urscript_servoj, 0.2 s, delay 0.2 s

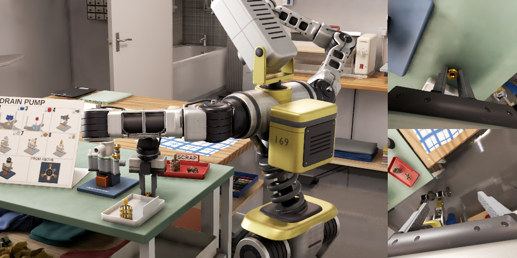R joints 145 62 -112 95 -63 115 -146, 370 -350 359, 0 0 -100, 0 -100 0, 110. L joints 89 51 -108 119 -100 74 19, 368 193 16, 0 1 -100, -77 -64 0, 23. Torso joints 445. Base. Camera -959 1225 704, 71 -65 -27, -68 -73 0
servoj([2.5266, 1.0905, -1.9599, 1.6583, -1.0958, 2.0008, -2.5535]) # right
rq_move(0) # right
servoj([1.5568, 0.8909, -1.8921, 2.0708, -1.7443, 1.2898, 0.3266]) # left
rq_move(202) # left
set_torso([0.445])
set_base([0.000, 0.000, 0.0000])

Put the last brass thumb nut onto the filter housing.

servoj([1.5878, 0.9014, -1.8697, 2.0890, -1.7075, 1.3231, 0.3232]) # left
rq_move(255) # left
set_base([0.000, 0.000, -0.0002])
